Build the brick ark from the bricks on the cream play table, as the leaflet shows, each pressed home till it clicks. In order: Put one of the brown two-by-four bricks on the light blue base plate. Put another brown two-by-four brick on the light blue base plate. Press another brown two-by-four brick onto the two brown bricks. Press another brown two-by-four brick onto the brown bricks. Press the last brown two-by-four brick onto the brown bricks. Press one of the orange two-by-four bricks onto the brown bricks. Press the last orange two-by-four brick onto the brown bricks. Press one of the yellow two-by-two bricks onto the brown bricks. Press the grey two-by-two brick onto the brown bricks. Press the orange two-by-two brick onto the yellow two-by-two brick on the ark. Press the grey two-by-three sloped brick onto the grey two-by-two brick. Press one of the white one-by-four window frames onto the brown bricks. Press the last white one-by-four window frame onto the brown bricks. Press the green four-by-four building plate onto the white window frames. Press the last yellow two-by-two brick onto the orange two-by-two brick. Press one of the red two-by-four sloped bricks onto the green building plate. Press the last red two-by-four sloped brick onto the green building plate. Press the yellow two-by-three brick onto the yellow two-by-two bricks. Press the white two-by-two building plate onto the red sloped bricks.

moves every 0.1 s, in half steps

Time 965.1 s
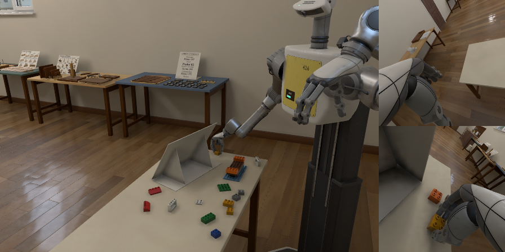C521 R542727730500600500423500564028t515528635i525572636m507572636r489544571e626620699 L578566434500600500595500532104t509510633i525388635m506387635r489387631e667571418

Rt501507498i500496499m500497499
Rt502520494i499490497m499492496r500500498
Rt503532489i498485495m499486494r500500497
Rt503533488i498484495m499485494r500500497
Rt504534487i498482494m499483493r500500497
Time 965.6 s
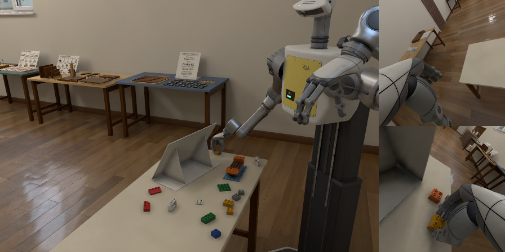C521 R542727730500600500423500564026t515529634i526571635m507571635r489544569e626621698 L578566434500600500595500532104t509510633i525388635m506387635r489387631e667571418

Rt503533487m499484493r500500497
R500496500t503532488i497483495r500500497
R501478497t503531489i497484495m500485494r500501497
R504454492t503529490r500501497
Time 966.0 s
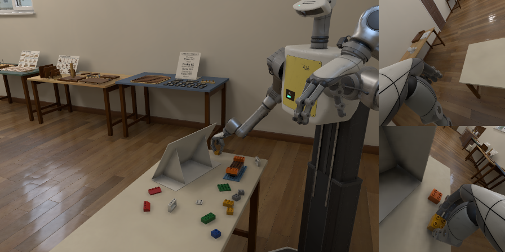C521 R542725730500600500423500564026t515530634i525571636m506571635r489544564e627619699 L578566434500600500595500532104t509510633i525388635m506387635r489387631e667571418

R511434475500496500500t502528490i499484495m500486494r500501497e527440531
R519426456498494501500t502527491i499485496m499487495e537432530
R527432436498490501500t502526491i498486496r500501498e544442519
R531448422500486500500t502525492e547456508
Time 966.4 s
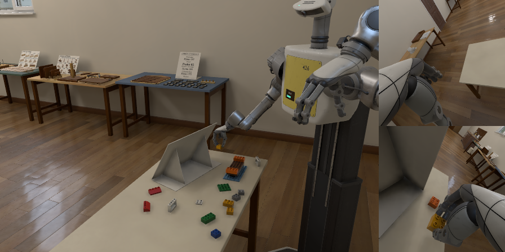C521 R545711721500600500420500560026t515529634i526571636m507571635r489545561e635607705 L578566434500600500595500532104t509510633i525388635m506387635r489387631e667571418

R537466416500482500500t502524492i498487496m499488495r500501499e547472495
R541480413498480501500t502524492e547482489
R544490410498478501500t502524493
R543498408497478499500t502525492i498486496
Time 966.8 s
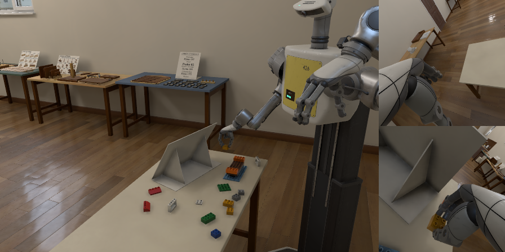C521 R554705703500600501413499549026t515529634i526571636m506571635r489546560e645603702 L578566434500600500595500532104t509510633i525388635m506387635r489387631e667571418

R539500407497480499500t502526492
R532502405498482501500t502526491m500488495e528510478
R522500402498486501500t502526491
R513498401498490501500t502526491
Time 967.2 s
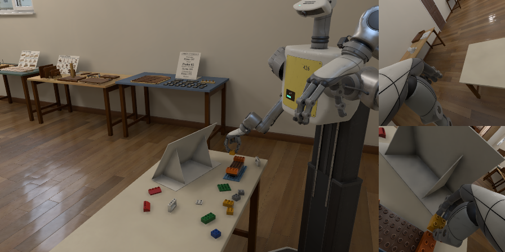C521 R560705683500600501407499537026t515529634i525571636m507571635r489546560e652605697 L578566434500600500595500532104t509510633i525388635m506387635r489387631e667571418

R503496400t502527491m500487495
R494494405497500499500t502527491i498485495e492542477
R489498415499504498500t502527491m499487495e484546478
R486506427499506498500t502527491e486550471
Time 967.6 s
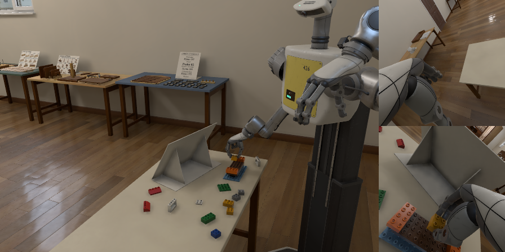C521 R560704662500600501407500537026t515529634i526571635m507571635r489546560e652614691 L578566433500600500595500532104t509510633i525388635m506387635r489387631e667571418

R487516449t502527491e489544472
R493522473498502501500t502527491e493532479
R497516491t502527491e496516489
Rt502527491
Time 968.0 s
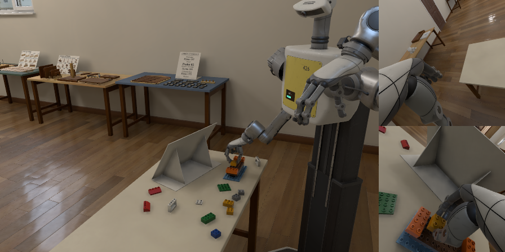C521 R558708655500600500408500539026t515529634i525571635m507571635r489546560e650621686 L578566433500600500595500532104t509510633i525388635m506387635r489387631e667571418

Rt502527491
Rt502527491
Rt502527491
Rt502527491
R501502502t502527491
R501504504t502527491
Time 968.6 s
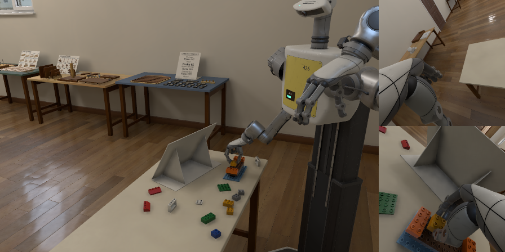C521 R558708655500600500408500539026t515529634i525571635m507571635r489546560e650621686 L578566433500600500595500532104t509510633i525388635m506387635r489387631e667571418

R501514504t502527491
R503528501t501527491
R500530500t501527491
R500520500t501527491
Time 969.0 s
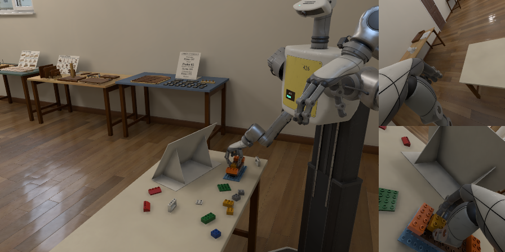C521 R558713655500600500408500539026t515529634i525571635m507571635r489546560e650623684 L578566433500600500595500532104t509510633i525388635m506387635r489387631e667571418

R500510500t501527491
R499504498t501527491
R497504499t501527491
R500504500t501527491
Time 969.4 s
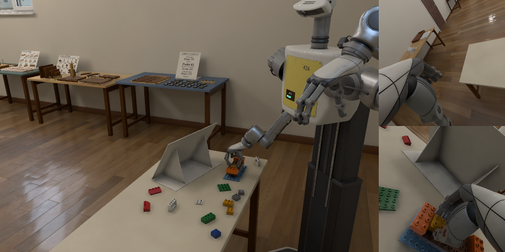C521 R558714655500600500408500539026t515529634i525571635m507571635r489546560e650625683 L578566433500600500595500532104t509510633i525388635m506387635r489387631e667571418

R501504502t501527491
R501502502t501527491
Rt501527491
Rt501527491
Rt501527491
R501504502t501527491
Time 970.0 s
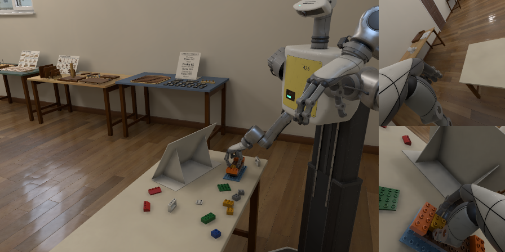C521 R558715654500600500408500539026t515529634i525571635m507571635r489546560e650625683 L578566433500600500595500532104t509510633i525388635m506387635r489387631e667571418

R501508502t501527491
R501512502t501527491
R501518502t501528491
R501518502t501528491
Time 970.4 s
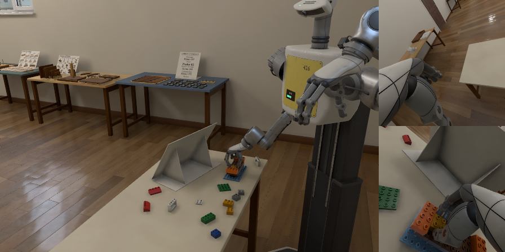C521 R558716654499600500408500539026t515529634i525570635m507571635r489546560e650625682 L578566433500600500595500532104t509510633i525388635m506387635r489387631e667571418

Rt503529490m499487495
R501510502t503530490m499486495
R501502502t503531489i498485495
R501500502t503531489i498484495e499498504
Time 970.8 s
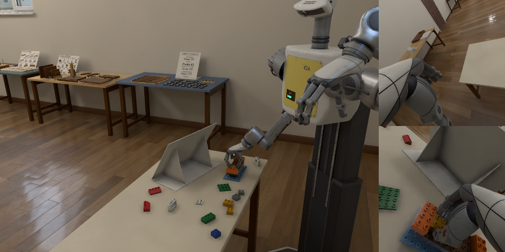C521 R558716654500600500408500539026t515529634i525571635m506571635r489546560e650625683 L578566433500600500595500532104t509510633i525388635m506387635r489387631e667571418

Rt503531489m500485494e497498503
Rt503531489
Rt503530489i498485495m500486494
Rt503530490
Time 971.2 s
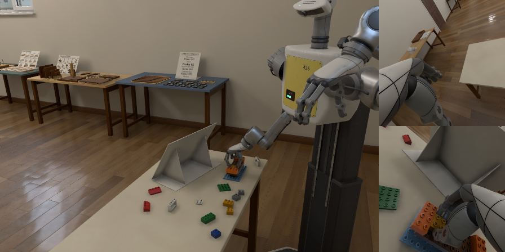C521 R558716654500600500408500539026t515529634i525571635m507571635r489546560e649625683 L578566433500600500595500532104t509510633i525388635m506387635r489387631e667571418

Rt501515496i499492498m499493497
Rt500499500i500499500m499500500
Ri500501500
Rm500501500
Rt500500499i500501500
Rt500499500i500501500m500501500
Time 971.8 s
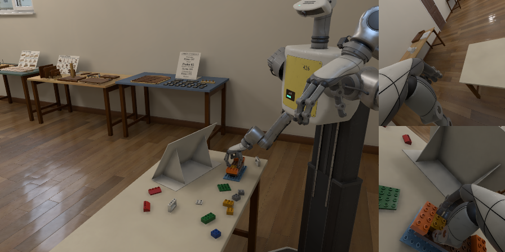C521 R558716654500600500408500539030t515526634i526573636m507573635r489546560e649625683 L578566433500600500595500532104t509510633i525388635m506387635r489387631e667571418

R501500502t499496500i500505500m501505500r500500501
Rt499493500i500508500m501509500r500498505
Rt499491500i500510500m500510500r500499506
Rt499492500i500509500m500509500r500499506
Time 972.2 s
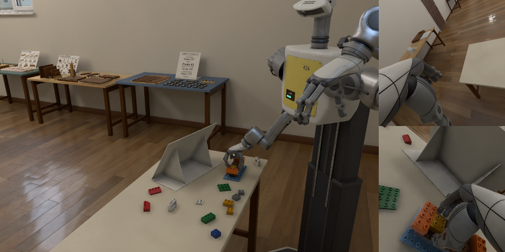C521 R558716654500600500408500539048t513518634i526583636m507583635r489545566e649625683 L578566433500600500595500532104t509510633i525388635m506387635r489387631e667571418

Rr500499506
Rm500502500
Rr500499503
hold
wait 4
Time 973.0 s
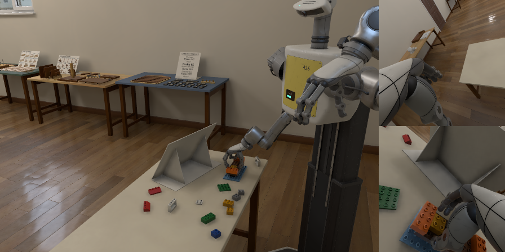C521 R558716654500600500408500539056t513515634i526587636m507587635r489543571e649625683 L578566433500600500595500532104t509510633i525388635m506387635r489387631e667571418

R500486500500502500500
R501462496
R499442479500506500500
R497430453500512500500e504510488
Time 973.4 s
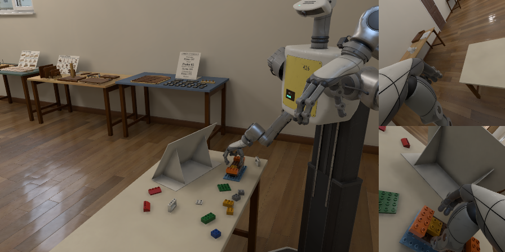C521 R558709653500600500409500541056t513515634i526587636m507587635r489543571e651624683 L578566434500600500595500532104t509510633i525388635m506387635r489387631e667571418

R492434427500518500500
R491454408500522500500
R491478398500524500500e491580398
R491496391501524497500e480580384
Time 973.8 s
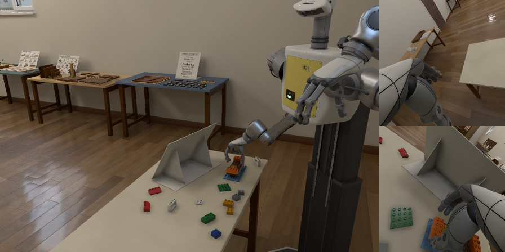C521 R557699634499600500416499554056t513515634i526587636m507587635r489543571e651635669 L578566433500600500595500532104t509510633i525388635m506387635r489387631e667571418

R491512391499524498500e476574377
R490528394499524498500e463562394
R491540398500524500500e437556430
R492550406500524500500e417548458
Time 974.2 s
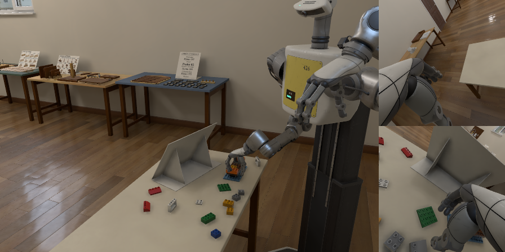C521 R555704611500600500427500569056t513515634i526587636m507587635r489543571e642649648 L578566433500600500595500532104t509510633i525388635m506387635r489387631e667571418

R493558422499520498500e426538461
R494562439499514498500e453526453
R497558459497510499500e475516458
R501546477497506499500e480510479
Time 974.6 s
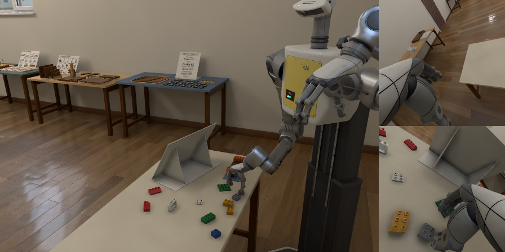C521 R553716597500600501436500577056t513515634i526587636m507587635r489543571e631655639 L578566433500600500595500532104t509510633i525388635m506387635r489387631e667571418

R502530493e481506500
Re489502506
R501502502
hold
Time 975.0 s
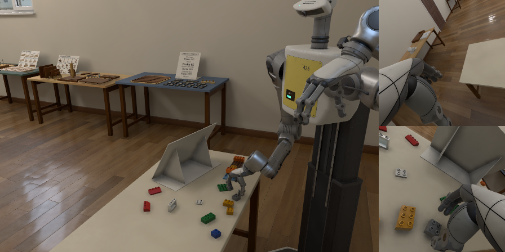C521 R554720596500600500437500578056t513515634i526587636m507587635r489543571e629656639 L578566433500600500595500532104t509510633i525388635m506387635r489387631e667571418

hold
R501504502t501504500i500496500m500496500
R501512502501500502500t501507500i500493500m500493500
R501524502t502510500i500490500m500491500
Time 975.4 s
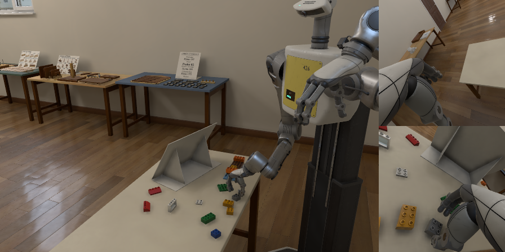C521 R554722596500600500437500578048t513518634i526583636m507583635r489543571e629656639 L578566433500600500595500532104t509510633i525388635m506387635r489387631e667571418

R503530501t502510500i500490500m500490500e482504508
R503524501t502510500i500490500m500489500e473504515
R501514502t501509500i500494500m500495500e477504514
R501506502t500498500i500499500m500499500e489502506
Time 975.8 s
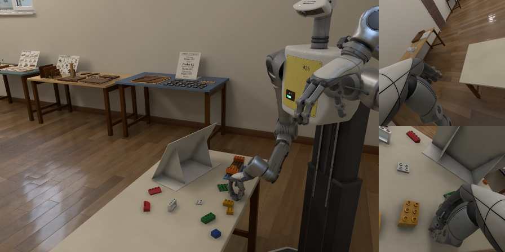C521 R554727595499600500437499578028t515528634i526572636m507572636r489543571e625657641 L578566433500600500595500532104t509510633i525388635m506387635r489387631e667571418

Rt501511497i499493498m499494497r500500499
Rt502524492i498487496m499487495r500500497
Rt504534487i498483494m499484493
Rt503533487r500500497
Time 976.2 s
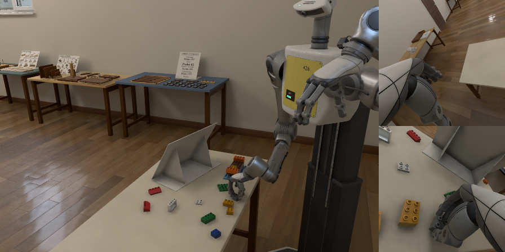C521 R554727595500600500437499578026t515529634i526571635m507571635r489543569e624657641 L578566433500600500595500532104t509510633i525388635m506387635r489387631e667571418

Rt503533487i498482494m499483493r500500497
Rt503533487i497482494r500500497
R501496502t503533487r500500497
R502476506t503531489m499484494r500501497
